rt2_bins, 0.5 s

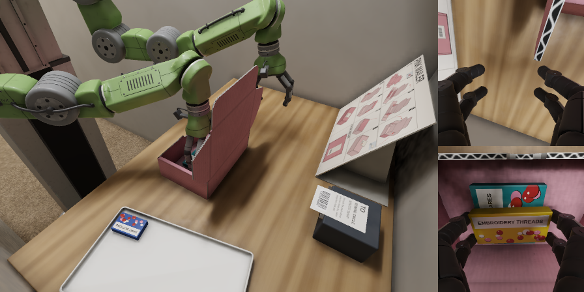R 506 131 838, 16 1 -99, -2 100 0, 103, tips 18 -60 147, 18 59 148, -18 59 147, -18 -60 147. L 600 377 933, 24 4 -97, -96 -15 -24, 73, tips 18 44 146, 18 -44 146, -18 -44 147, -18 44 146. Base. Camera 771 -270 1318, -36 64 -68, 86 51 3

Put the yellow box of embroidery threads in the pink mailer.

0 128 128 128 128 128 128 30 128 119 127 128 142 127 128 142 127 128 114 127 128 128 128 128 128 128 108 128 128 128 128 128 128 128 128 128 128 128 128 128 128 128
